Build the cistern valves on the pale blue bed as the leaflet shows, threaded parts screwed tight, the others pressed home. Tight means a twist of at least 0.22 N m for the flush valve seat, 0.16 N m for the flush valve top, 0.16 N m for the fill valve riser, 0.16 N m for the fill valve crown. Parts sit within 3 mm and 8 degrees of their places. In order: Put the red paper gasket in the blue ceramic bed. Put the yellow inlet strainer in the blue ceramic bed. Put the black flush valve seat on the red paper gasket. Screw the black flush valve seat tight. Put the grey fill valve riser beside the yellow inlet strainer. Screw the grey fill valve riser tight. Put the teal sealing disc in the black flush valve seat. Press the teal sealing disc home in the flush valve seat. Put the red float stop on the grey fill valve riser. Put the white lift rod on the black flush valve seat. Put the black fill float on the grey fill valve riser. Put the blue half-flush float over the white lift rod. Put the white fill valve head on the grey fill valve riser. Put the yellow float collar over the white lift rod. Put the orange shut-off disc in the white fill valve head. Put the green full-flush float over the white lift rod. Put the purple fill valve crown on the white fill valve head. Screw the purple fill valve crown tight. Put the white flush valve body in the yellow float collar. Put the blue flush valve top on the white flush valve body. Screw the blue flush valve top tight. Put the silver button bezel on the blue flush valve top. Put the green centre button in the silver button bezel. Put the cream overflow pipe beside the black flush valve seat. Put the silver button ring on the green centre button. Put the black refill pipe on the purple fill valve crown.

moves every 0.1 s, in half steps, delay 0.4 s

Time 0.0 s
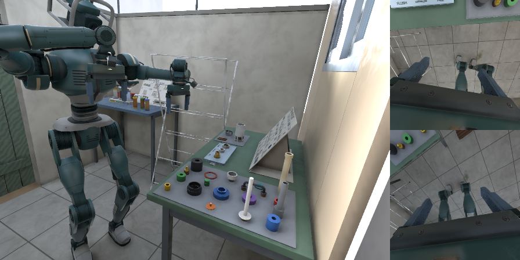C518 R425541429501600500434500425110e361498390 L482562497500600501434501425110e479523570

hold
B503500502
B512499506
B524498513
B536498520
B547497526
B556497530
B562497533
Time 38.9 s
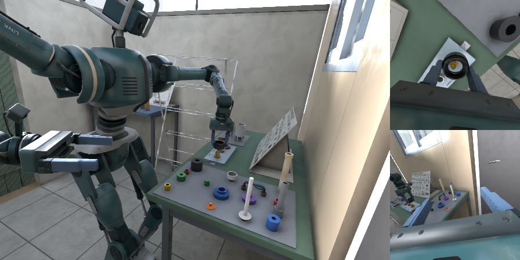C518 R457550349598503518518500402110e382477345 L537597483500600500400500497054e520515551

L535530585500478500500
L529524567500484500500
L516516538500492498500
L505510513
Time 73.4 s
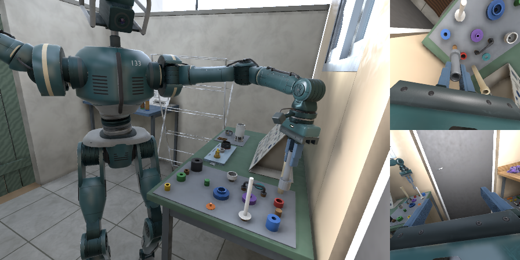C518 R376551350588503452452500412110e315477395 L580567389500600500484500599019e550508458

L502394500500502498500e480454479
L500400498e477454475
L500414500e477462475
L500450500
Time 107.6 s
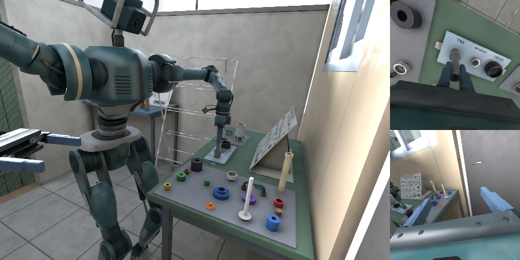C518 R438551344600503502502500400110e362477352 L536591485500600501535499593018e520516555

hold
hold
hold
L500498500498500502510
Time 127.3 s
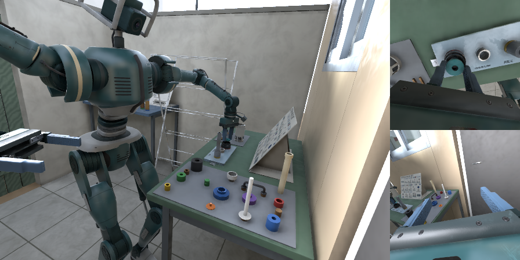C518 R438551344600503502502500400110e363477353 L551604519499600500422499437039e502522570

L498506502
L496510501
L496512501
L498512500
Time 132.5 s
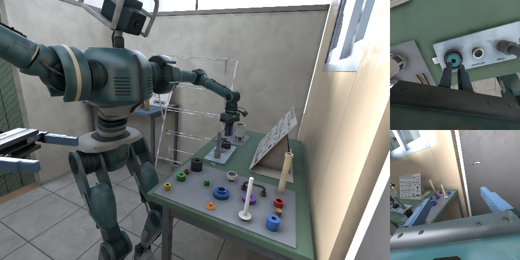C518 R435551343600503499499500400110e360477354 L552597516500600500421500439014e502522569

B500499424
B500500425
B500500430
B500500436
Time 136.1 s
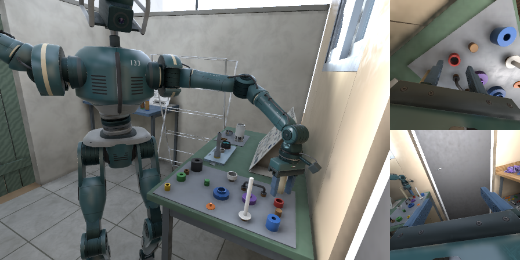C518 R373551351587503450450500413110e313477397 L584606402500600500405500468052e552521463

L502532498500500500460
L500520500500500500460
L500508500500500500460
L500502500500500500462
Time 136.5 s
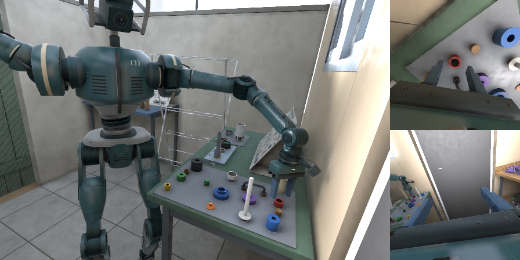C518 R373551351587503450450500413110e313477397 L584609402500600500405499468052e552523462

hold
hold
L500474500
L500446500
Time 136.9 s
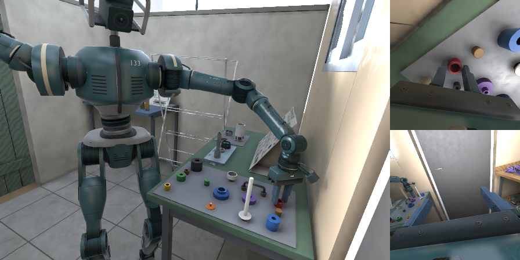C518 R374551351587503450450500413110e313477397 L585614402500600500405499468032e551525460

L500416500
L500402502
L500392500
L500392500e500454518
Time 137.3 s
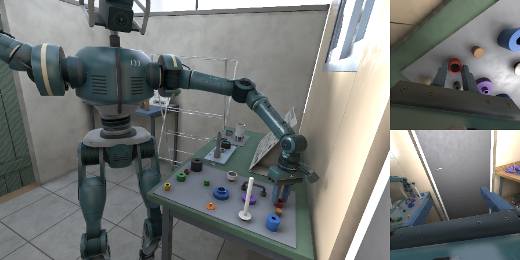C518 R374551351587503450450500413110e313477397 L585612402499600500405499468031e551525461

L500390500
L500390502502500498500
L502392502
L502394500
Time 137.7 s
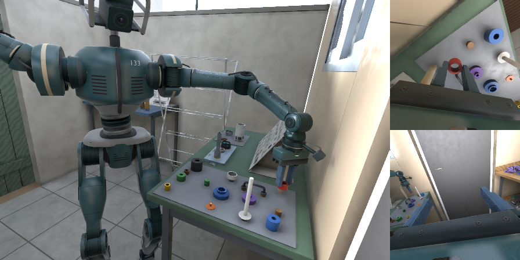C518 R374551351587503450450500413110e313477397 L584593402500600499406499467031e553517467

L500392500500502500500
L500394500e493462492
L500400500e492460488
L500414500
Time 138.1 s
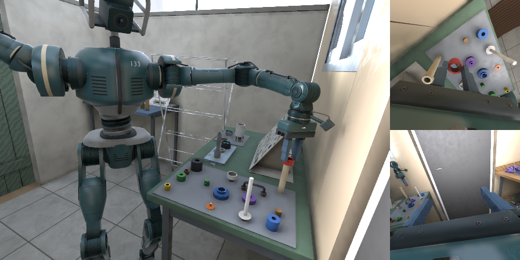C518 R374551351587503450450500413110e314477397 L585570402500600500406500467031e552509469

L500450500
L500482500
hold
hold
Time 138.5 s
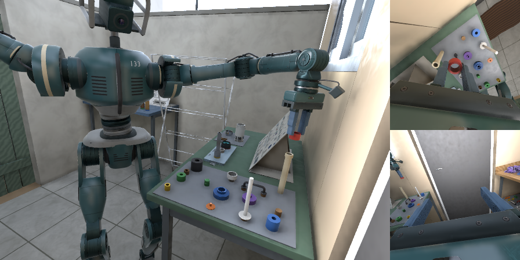C518 R374551351587503450450500413110e314477397 L585548402500600500405500467031e551502468

B500500501
B500500508
B500500520
B500500535
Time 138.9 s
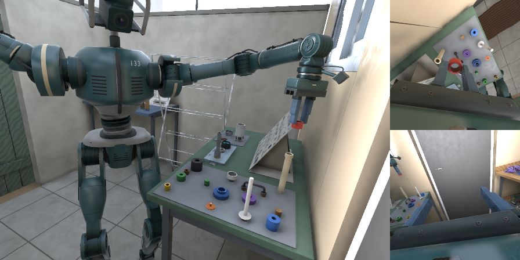C518 R374551351587503450450500413110e314477397 L585541402500600500405500468031e551500467

B500500549
B500500561
B500500569
B500500574
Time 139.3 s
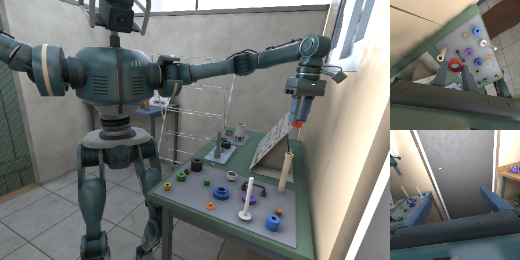C518 R378551349589503454454500411110e315477394 L587541408500600500407500464031e550500470

B500500576
B500500576
B500500571
B500500564
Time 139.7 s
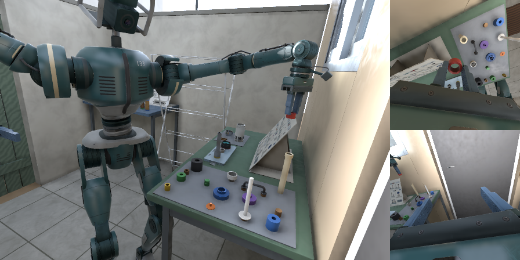C518 R399551344595503470470500404110e328477378 L594541439500600500415500448031e548500492

B500500553
B500500542
B500500527
B500500512
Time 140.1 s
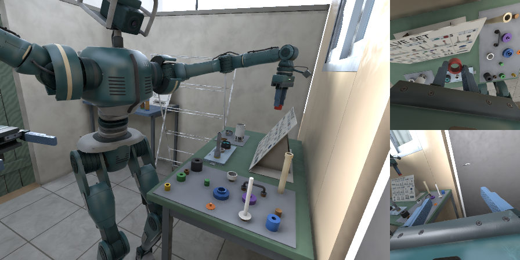C518 R425551342600503491491500400110e349477361 L595541477500600500428500431031e538500520

hold
hold
L480510498 B500500501
L460522496
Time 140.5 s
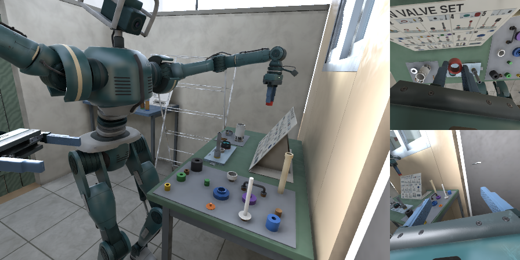C518 R438551344600503502502500400110e363477353 L593541496500600500436500423031e530500534

L434534492
L417544489
L407550486
L404552488500502502500
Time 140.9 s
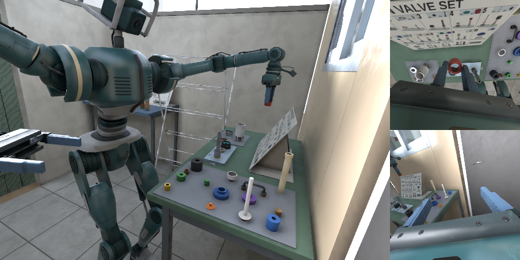C518 R438551344600503502502500400110e363477352 L590543496500600500436500423031e529500536

L402552488
L402552488
L403552486
L403552486
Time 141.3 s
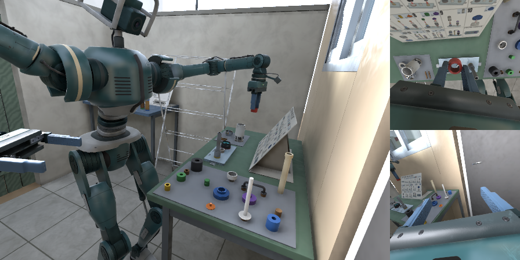C518 R438551344600503502502500400110e363477352 L573552493501600500436501423031e524505548

L403552486502502502500
L407552486
L422546490
L442534492
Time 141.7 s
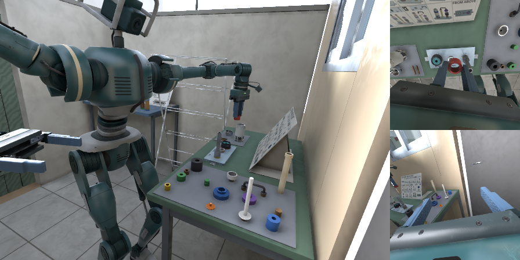C518 R438551344600503502502500400110e363477352 L553563490501600500435500424031e518511556

L470522496
L490512500
hold
hold
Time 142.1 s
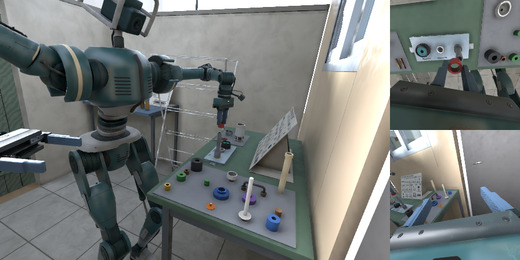C518 R438551344600503502502500400110e363477352 L535573488500600500434501425031e515514559

hold
L508504491
L515508485e513488486
L515512485
L512512490
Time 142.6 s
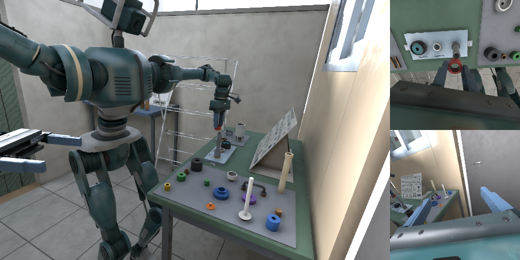C518 R438551344600503502502500400110e363477352 L533575487500600500434500425031e515515560

L505510495
L502506498
L500508500
L500510500
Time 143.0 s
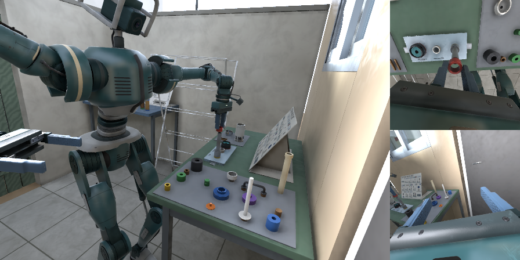C518 R438551344600503502502500400110e363477352 L535576485500600500434500425031e517514557

L500510500
L500510500
hold
hold
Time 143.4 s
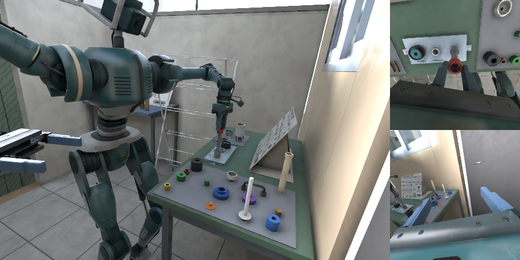C518 R438551344600503502502500400110e363477352 L536578485500600500434500425031e518514557

hold
L500516500
L500534500
L500552498
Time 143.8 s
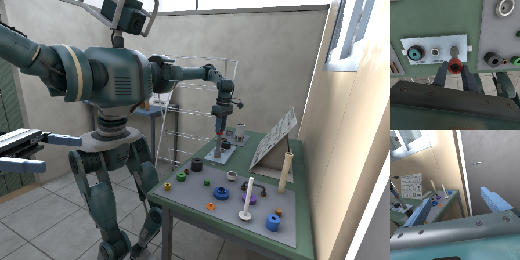C518 R438551344600503502502500400110e363477352 L536580485500600500434500425031e518514557

L500558498
L500562500498500500500
L500562498
L500554498
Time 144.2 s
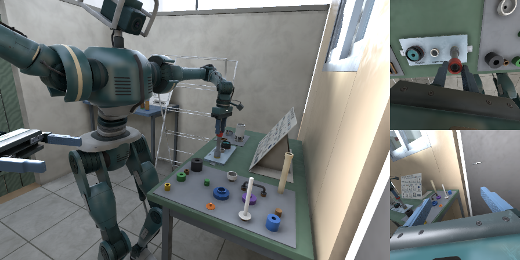C518 R438551344600503502502500400110e363477352 L536583485500600501434500425031e518514556

L500542498
L500528498e506500489
L500520498e504498493
Le503498495
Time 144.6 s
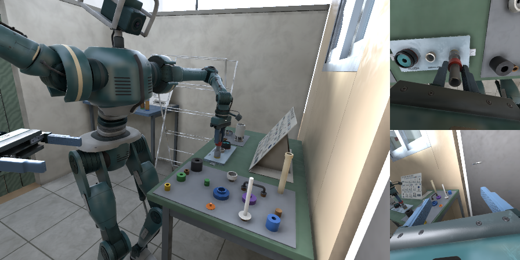C518 R438551344600503502502500400110e363477352 L536596485500600500434500425031e520517554

L500510500
hold
hold
L500506500500498502513
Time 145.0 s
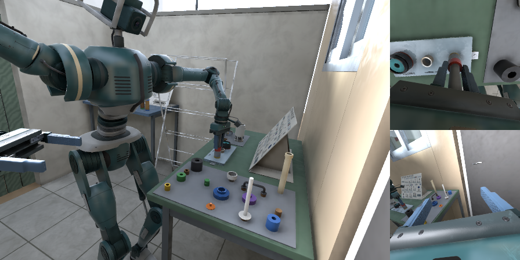C518 R438550344600503502502500400110e363477352 L536602485501600500434500425031e522517552

L500502500
L500500500
hold
hold
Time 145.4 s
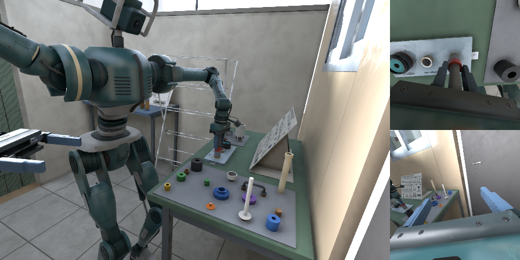C518 R438551344600503502502500400110e363477352 L536602485501600500434500425031e522517552

hold
hold
hold
L500472500
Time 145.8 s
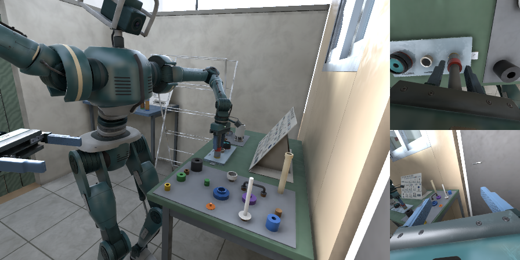C518 R438551344600503502502500400110e363477352 L536602485500600500435500424044e522517552

L500440500
L500410500500502498500
L501398496
L504406472500506498500
L507428440498512498488e534468454
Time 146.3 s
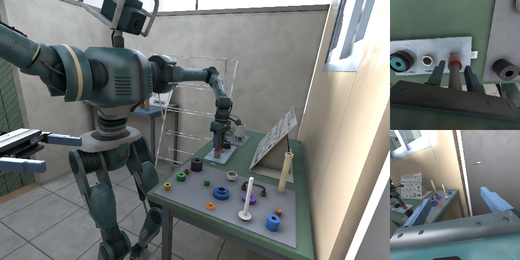C518 R438551344600503502502500400110e363477352 L536598485500600500435500424044e521517553

L511460408496518497500e553460425
L515484391495522495500
L514496384493524494500
L513496382493524494500
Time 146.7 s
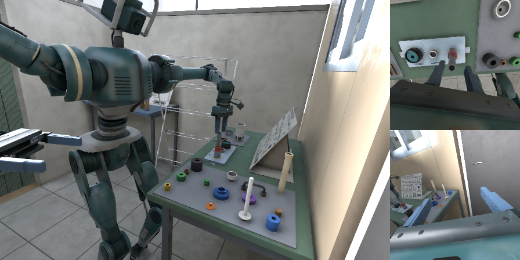C518 R438550344600503502502500400110e363477352 L536579481501600499433500426043e519514555

L513496382491522496500
L515498382491524496500e527488399
L515498382491524496500
L515496382491524494500
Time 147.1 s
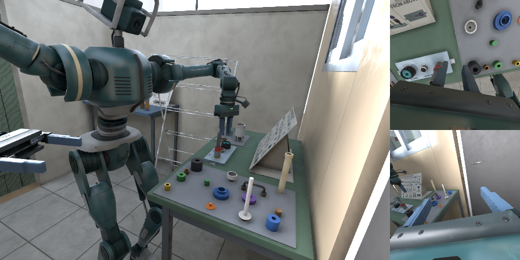C518 R438551344600503502502500400110e363477352 L539575459504600495422500438032e530507537

L515496382491522496500
L515496382491522496500
L515496382491522496500e496508403
L515496382489524496500e490508404
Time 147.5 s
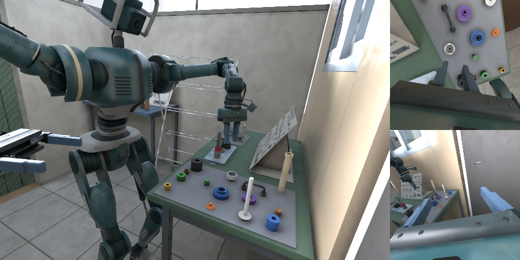C518 R438551344600503502502500400110e363477352 L542574434506599489412500452032e536505516

L515496382489524496500
L514496384490522498500
L513498401492520498500
L510498422492516498500
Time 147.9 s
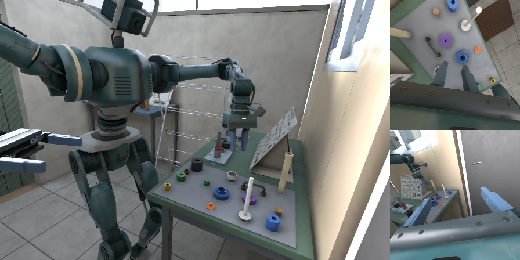C518 R438551344600503502502500400110e363477352 L545573409506598483406500467032e537506495

L507500457
hold
hold
hold
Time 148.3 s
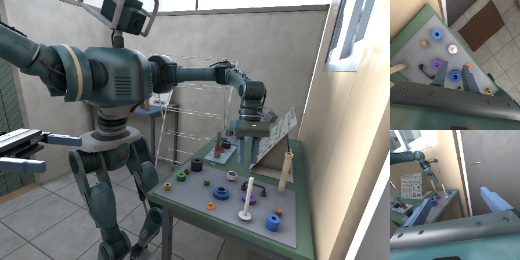C518 R438551344600503502502500400110e363477352 L548573387504597476402500482032e533510475

hold
hold
L510516492
L517534485
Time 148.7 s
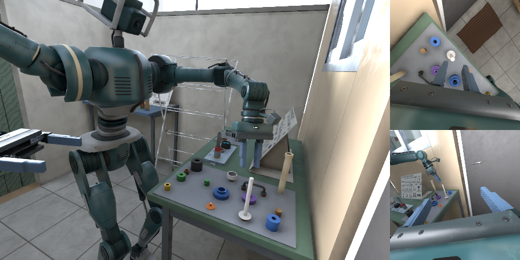C518 R438551344600503502502500400110e363477352 L548573384504597475401500484032e531512471

L515556487
L505566495
L500558500e496524497
L500540500498500500468
L500522498
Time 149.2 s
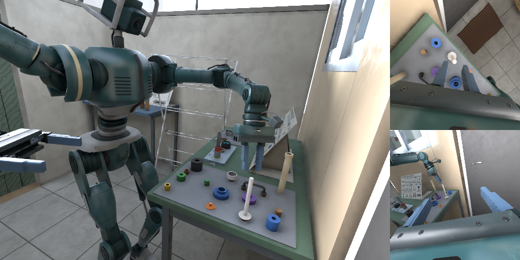C518 R438551344600503502502500400110e363477352 L550576382504597475401500484032e530514469

L500512500
hold
hold
hold
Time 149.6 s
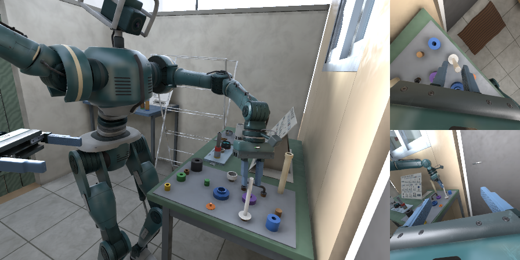C518 R438551344600503502502500400110e363477352 L551587382504597474401500484030e529520467

hold
L501480506
L501460516
L502452549502502500500
